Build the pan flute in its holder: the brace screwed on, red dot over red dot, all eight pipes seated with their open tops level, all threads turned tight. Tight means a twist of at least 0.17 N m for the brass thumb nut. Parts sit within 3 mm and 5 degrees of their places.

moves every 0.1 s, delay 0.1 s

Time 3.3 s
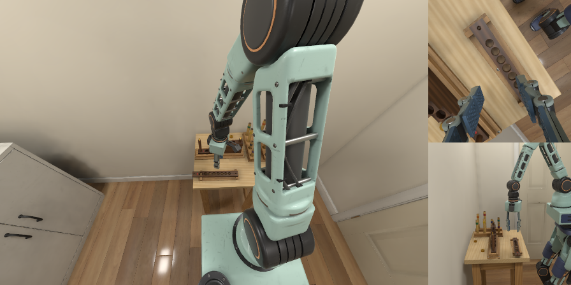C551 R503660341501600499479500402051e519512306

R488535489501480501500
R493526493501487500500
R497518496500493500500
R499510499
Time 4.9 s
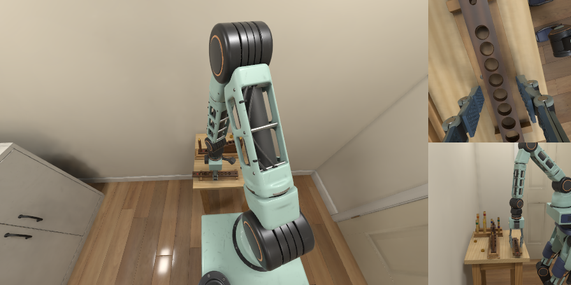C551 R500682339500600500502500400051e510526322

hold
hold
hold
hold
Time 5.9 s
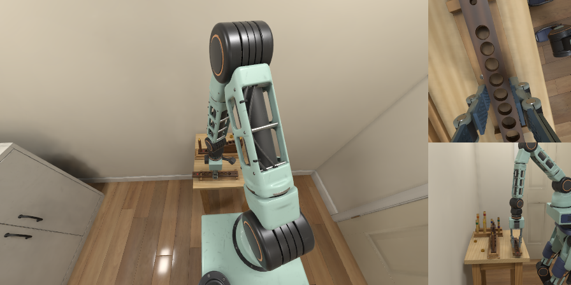C551 R500682338500600500502500400031e510526322

R501479503
R503469510
R505463518
R506461524500499500500
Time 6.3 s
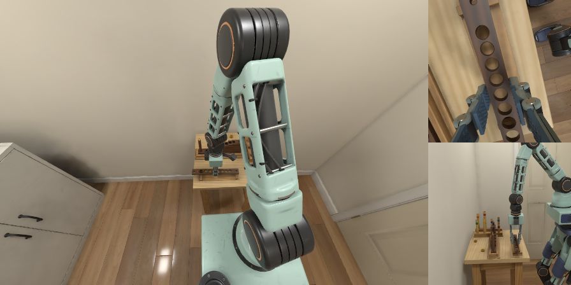C551 R501672342500600500502500400031e517518315

R507461527
R508463529500499500500
R508464530e511491487
R508467528500499500500
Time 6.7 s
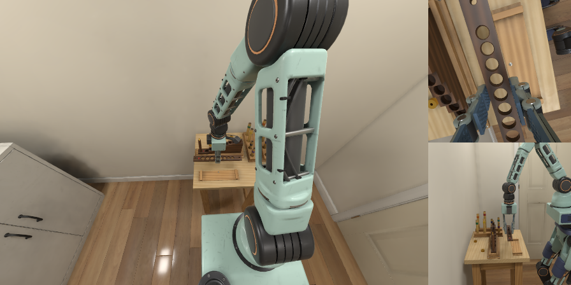C551 R504655353500600500503500400031e525512307

R507471525
R506478520500499499500
R504485515
R501493508
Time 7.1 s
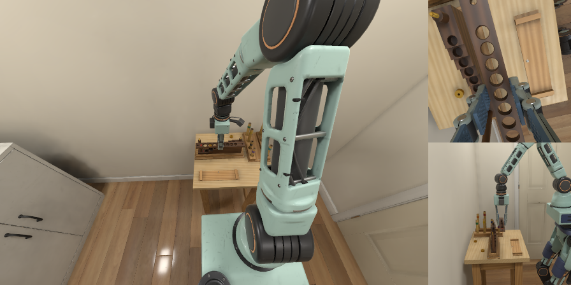C551 R506643364500600500505500400031e527511305

R500498502
hold
hold
R500502508
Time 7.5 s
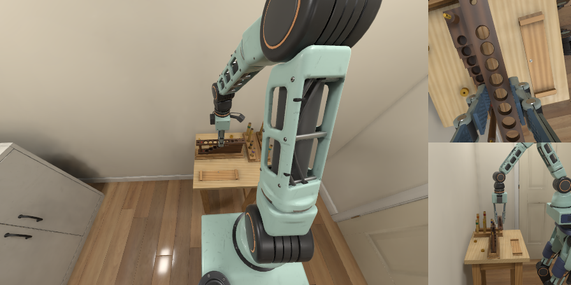C551 R507642365500600500505500400031e527511305

R500503517
R500504523
R500505523
R499506518
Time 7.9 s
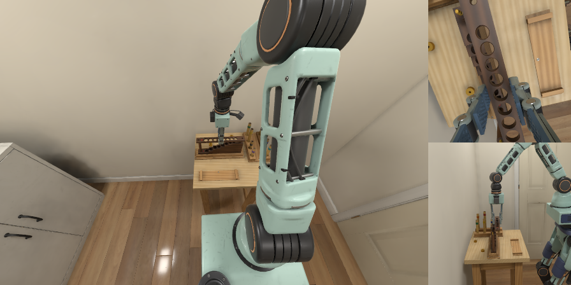C551 R507643372500600500505500400031e527515312

R500507511
hold
R500501501
hold
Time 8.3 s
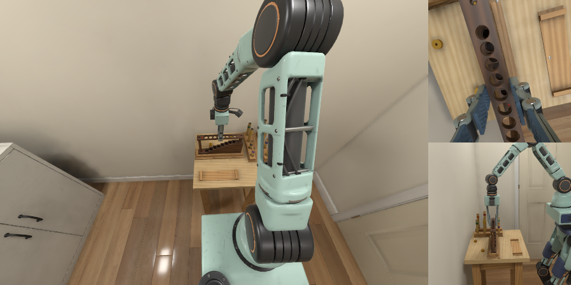C551 R506646376500600500505500400031e527517314

hold
R500501500
R500503500500501501500
R500505500
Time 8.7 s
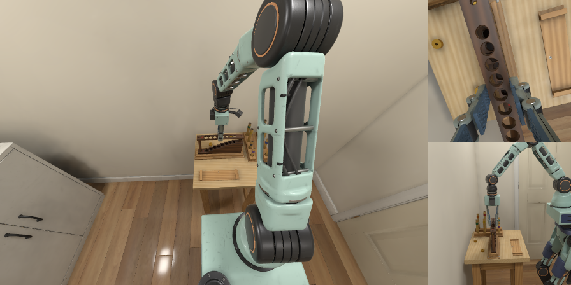C551 R506646376500600500504500400031e527517315

R500505500500500500500
R500505500
R500505500
R500505500
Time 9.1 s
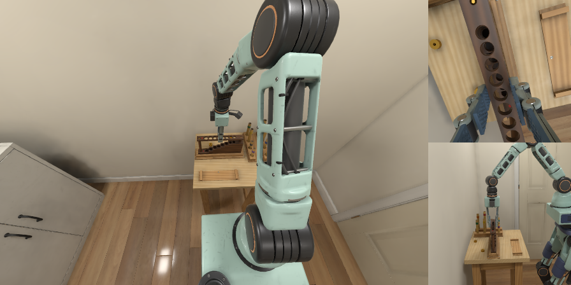C551 R506648376500600500504500400031e527518316

R500505500
R500505500
R500505500
R500505500
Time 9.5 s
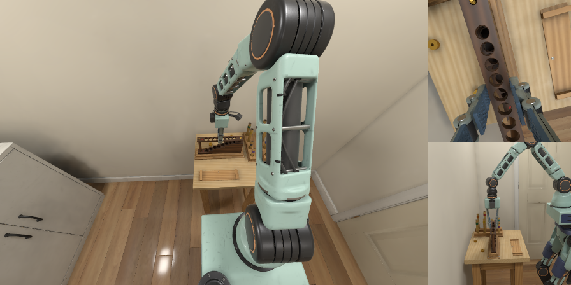C551 R506651376500600500504500400031e527519317

R500500500
hold
hold
hold
hold
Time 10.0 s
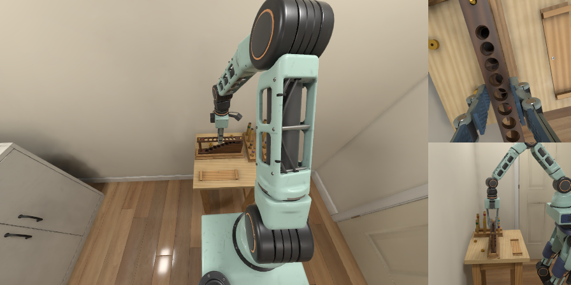C551 R506650376500600500504500400031e527519317

hold
R500500500500500500515
hold
hold
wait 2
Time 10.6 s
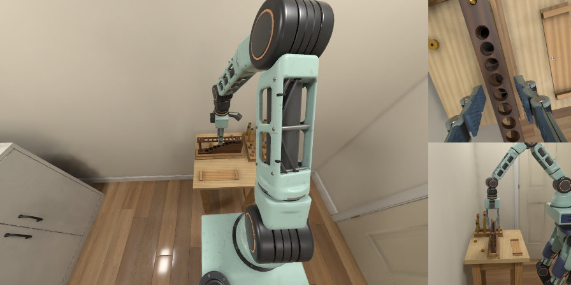C551 R506651376500600500504500400046e527519317

hold
R500489500500503500494
R499478501500508500500
R496471504500523500500
R493471509500538500500
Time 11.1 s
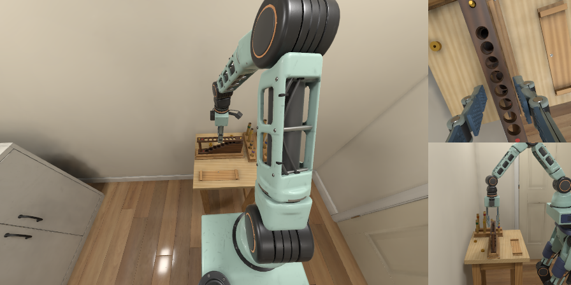C551 R506644377500600500494500400040e526516313

R488479515500544500500
R484491519500546500500
R482507522500549501500
R483521522500548501500
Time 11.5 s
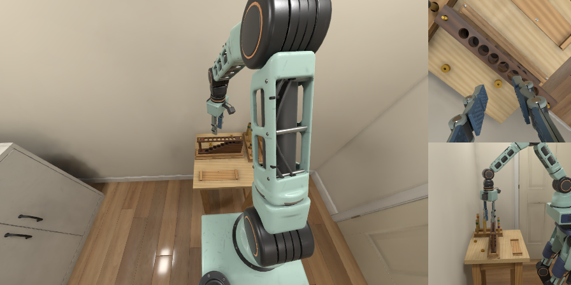C551 R500637384500600500433500426040e518518315

R485534519500536500500
R487542516501520500500
R490547512501508500500
R493550509
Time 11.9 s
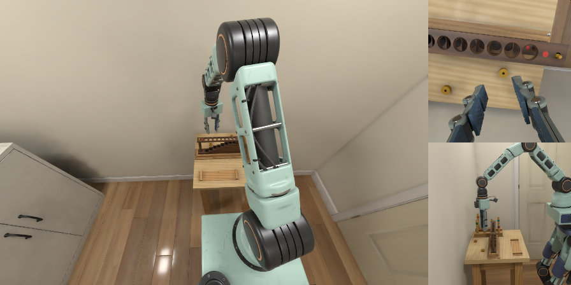C551 R494653391500600499407500463040e510531326

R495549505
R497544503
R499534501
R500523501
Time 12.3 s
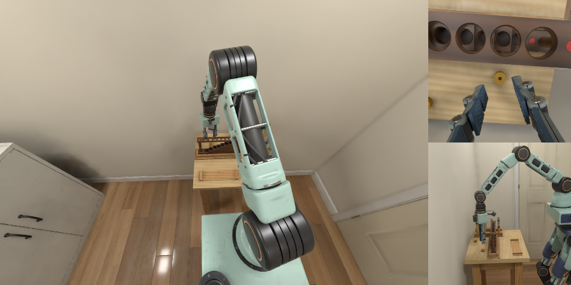C551 R492673394500600499407500463040e508542334

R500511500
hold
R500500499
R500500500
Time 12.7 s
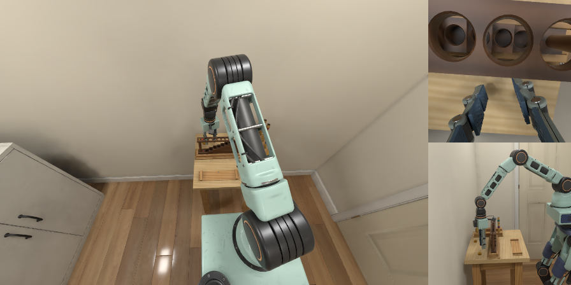C551 R492677394500600500407500463040e508544335

R500498500
R500489500
R501478500
R503465500500496500500
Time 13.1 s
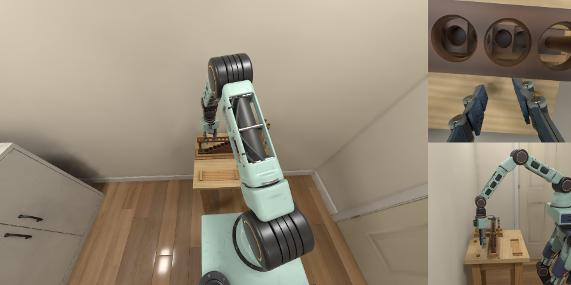C551 R492674394500600500407500463040e508541333

R505456499500490500500
R506454499500474500500
R508457498499458500500
R511462498499451499500
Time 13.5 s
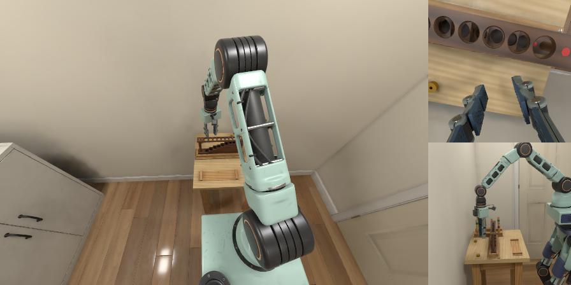C551 R494656393499600501421500438040e515530327

R514465498500450499500
R515469497500454500500
R517473497499461500500
R516480497499472499500
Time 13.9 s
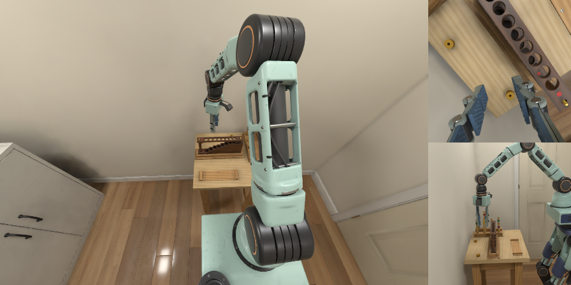C551 R501641392499600501481501402040e526523322

R513487498500482499500
R507494498500491500500
hold
R500500500
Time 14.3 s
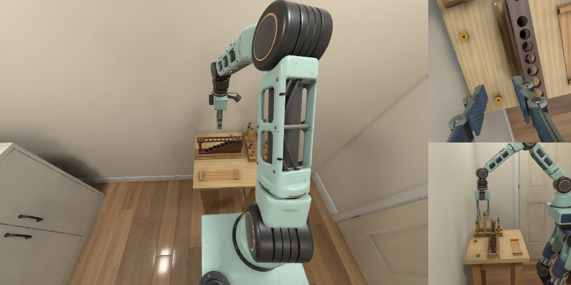C551 R505636391500600501505501400040e529521319

hold
R499501501
R494509502500499500500
R488518503500498500500
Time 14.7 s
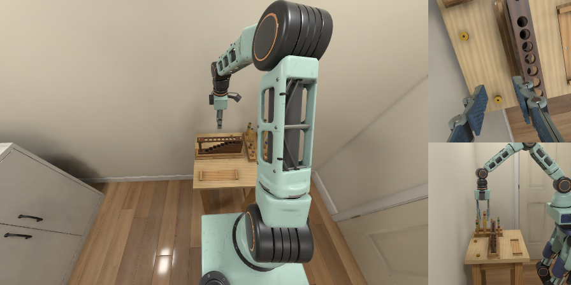C551 R504637392500600500505500400040e528522321

R480528506500496500500
R475535507500494500500
R473539508500493500500
R472540508500492500500
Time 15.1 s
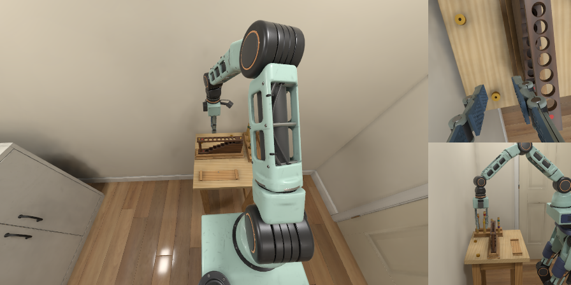C551 R494651394500600500513500401040e523531329

R471541507500491500500
R472540507501492500500
R474537507501493500500
R477533507501494500500
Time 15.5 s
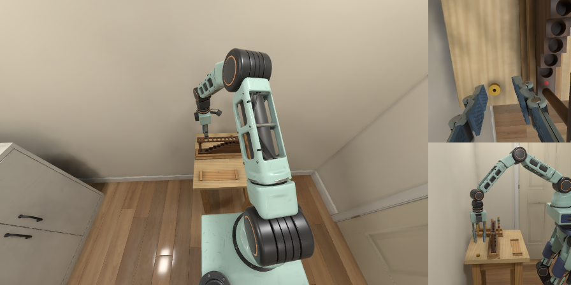C551 R482669398500600499525499403040e515545338

R482526505501496500500
R488517503501498501500
R494508502500499501500
hold
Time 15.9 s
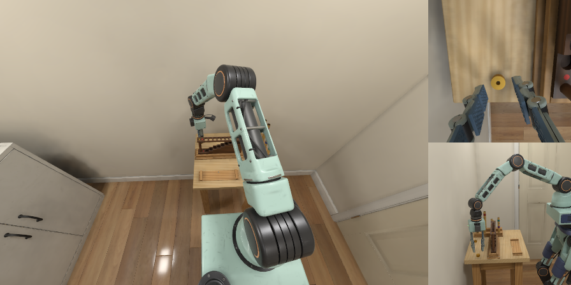C551 R476677399500600499529500404040e512553341

hold
R500500500501500500500
R500500500
hold
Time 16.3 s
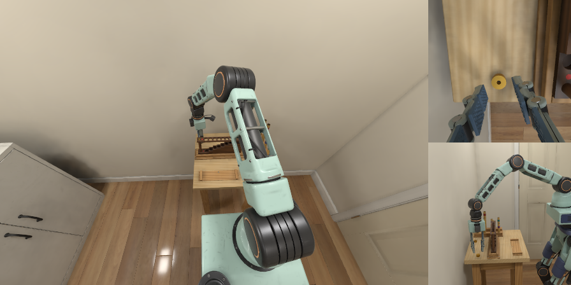C551 R476677399500600500529500404040e512552341

R500501500
R500508500
R501515501
R501517501
R500515500
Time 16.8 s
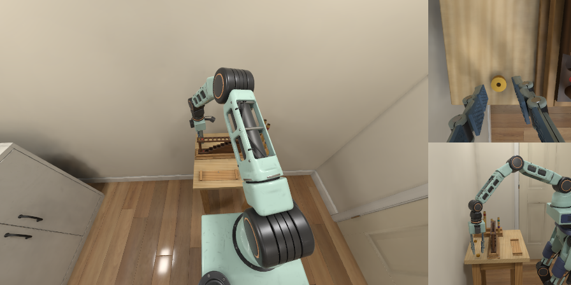C551 R477681400500600500529500404040e511556342

R499508500
hold
R500500500
R500500500500500500478
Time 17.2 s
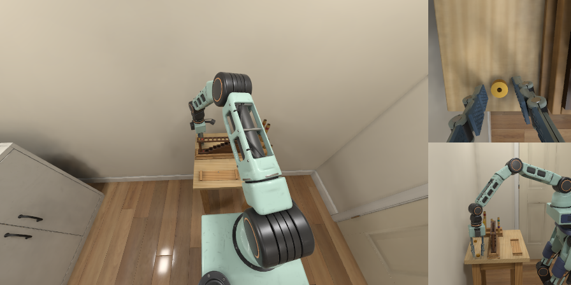C551 R476684400500600500529500404040e511557343

hold
hold
hold
hold
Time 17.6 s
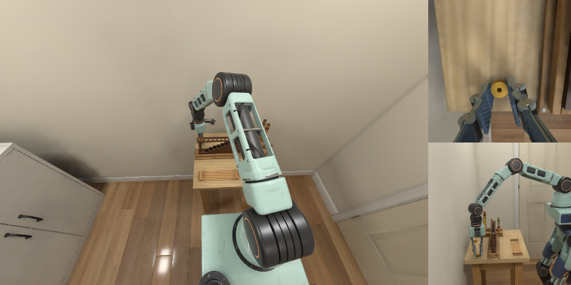C551 R476684400500600500529500404023e511557343

hold
R500500500500500500493
R500500500500500500504
hold
hold
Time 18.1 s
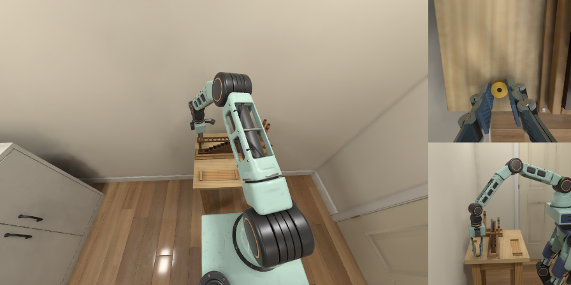C551 R476684400500600500529500404022e511557343

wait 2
R500490500500496500500
R500478499500491500500
R501466498500480500500
R501459497499469500500
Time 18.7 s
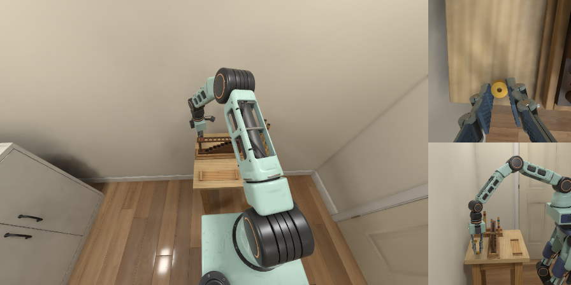C551 R476676399500600501545501411022e513551341

R501455494499461500500e515473489
R501453490500454499500e517471487
R501455485500450499500e520473486
R502458481499450499500e521475485
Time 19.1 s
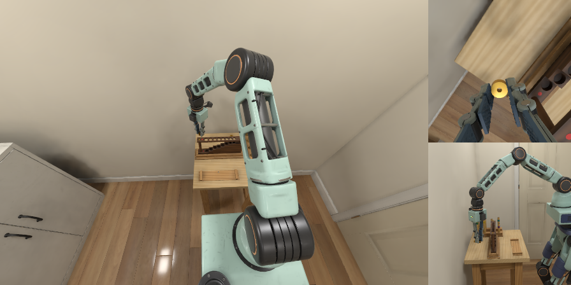C551 R477656395500600501591500458022e521539335

R502463475499451500500e521475483
R502467469499453500500e521474481
R502476465499460500500
R502486467499469499500
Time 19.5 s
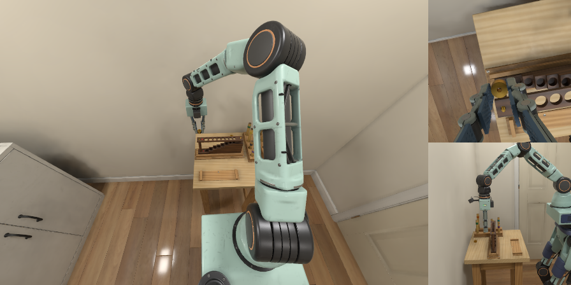C551 R478642382500600501597500526022e530527326

R501494473499479499500
R501498480499488500500
R501500489499495500500
hold
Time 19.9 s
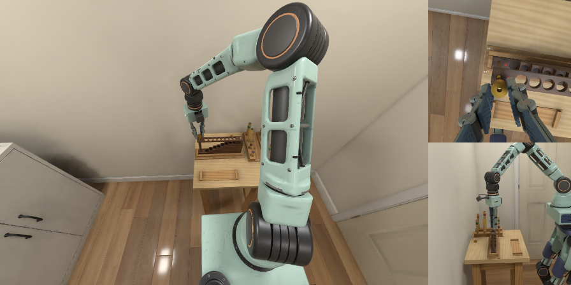C551 R479640373500600500589500546022e533523322

R499501500499500500500
hold
hold
R500501502
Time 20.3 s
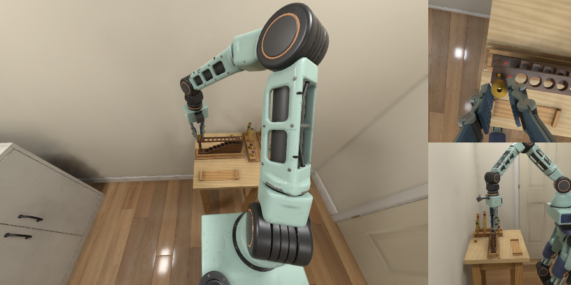C551 R478640373500600500589500546022e533524322

R499502503
R499503504
R499504504
R499504503
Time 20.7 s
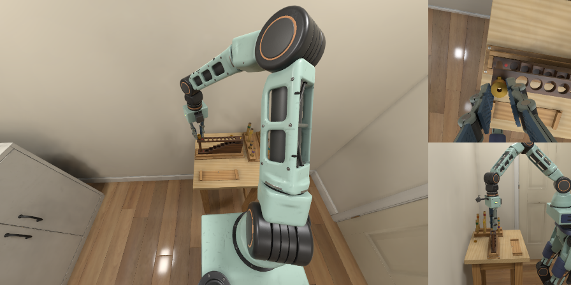C551 R478641374500600500589500546022e532525324

R499504502
R500505502
R500505501
R500504501
